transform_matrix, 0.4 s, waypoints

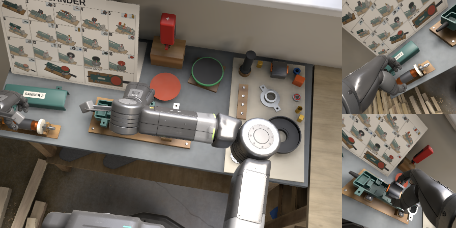R 465 69 132, 0 0 -100, 100 0 0, 47, tips 15 15 124, 23 77 125, 7 77 125, -10 42 56, -22 42 51. L 394 412 79, -17 0 -99, -99 0 17, 47, tips 15 -16 124, 24 -78 126, 6 -78 125, -10 -40 66, -21 -39 60. Base. Camera 72 -94 1143, 36 5 -93, 16 -99 0
right matrix: -0.001 1.000 -0.004 0.465 1.000 0.001 -0.005 0.069 -0.005 -0.004 -1.000 0.132; gripper: 0.047; thumb: 0.015 0.015 0.124; index: 0.023 0.077 0.125; middle: 0.007 0.077 0.125; ring: -0.010 0.042 0.056; little: -0.022 0.042 0.051
left matrix: -0.004 -0.985 -0.171 0.394 -1.000 0.004 -0.001 0.412 0.001 0.171 -0.985 0.079; gripper: 0.047; thumb: 0.015 -0.016 0.124; index: 0.024 -0.078 0.126; middle: 0.006 -0.078 0.125; ring: -0.010 -0.040 0.066; little: -0.021 -0.039 0.060
base: 0.000 0.000 0.000

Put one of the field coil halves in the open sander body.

right matrix: 0.001 1.000 -0.003 0.465 1.000 -0.001 -0.003 0.069 -0.003 -0.003 -1.000 0.116; gripper: 0.032; thumb: 0.016 0.036 0.121; index: 0.022 0.065 0.123; middle: 0.006 0.066 0.122; ring: -0.010 0.041 0.057; little: -0.021 0.042 0.051
left matrix: -0.005 -0.985 -0.170 0.394 -1.000 0.005 0.000 0.412 0.000 0.170 -0.985 0.079; ring: -0.010 -0.041 0.066
